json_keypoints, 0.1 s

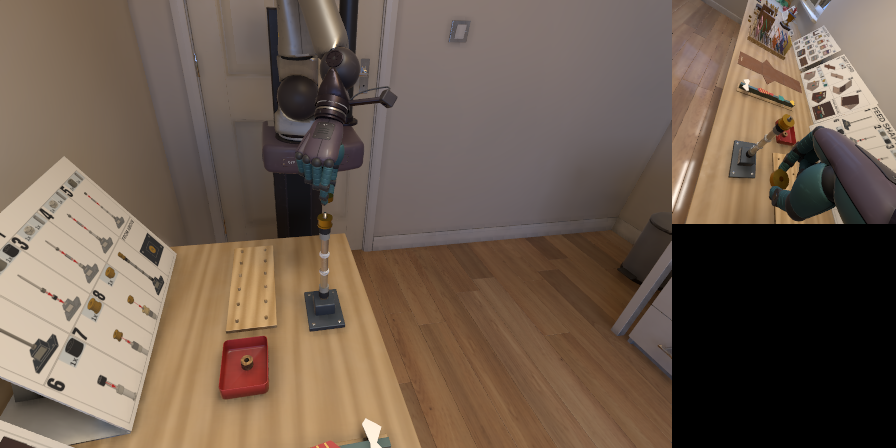R 446 18 218, 0 0 -100, 89 -45 0, 9, tips 15 30 124, 15 64 126, 6 44 65, -10 40 58, -21 40 53. Camera 1030 -80 533, -82 17 -54, 18 98 3
{"arm": {"points": [445.2, 18.6, 337.7, 432.8, 25.0, 217.6, 458.8, 11.9, 217.7], "thumb": [14.9, 30.0, 124.4], "index": [15.0, 64.1, 125.8], "middle": [6.3, 44.1, 65.1], "ring": [-9.8, 40.5, 57.7], "little": [-21.3, 40.1, 52.6]}}

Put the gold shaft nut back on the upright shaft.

{"arm": {"points": [494.5, 8.6, 383.1, 485.3, 13.2, 263.1, 503.2, 4.3, 263.0], "thumb": [15.9, 41.2, 121.2], "index": [16.9, 53.8, 122.9], "middle": [6.3, 44.1, 63.8], "ring": [-10.4, 41.1, 56.9], "little": [-21.2, 40.9, 51.6]}}
